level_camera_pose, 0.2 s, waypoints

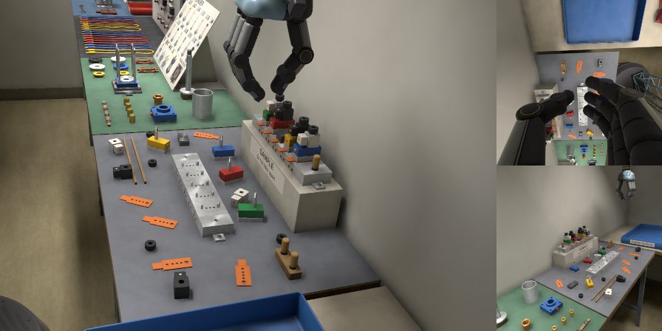R 52 261 782, 0 100 0, -97 0 -24, 17, tips 0 -22 176, 30 19 178, 0 19 178, -30 19 178. Camera 681, 4 47 88, 100 -9 0
R513565445500600500403500476017t500500500i500500500m500500500r500500500

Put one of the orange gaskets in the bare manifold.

R513570445500600500403500476018i500501500m500501500r500501500
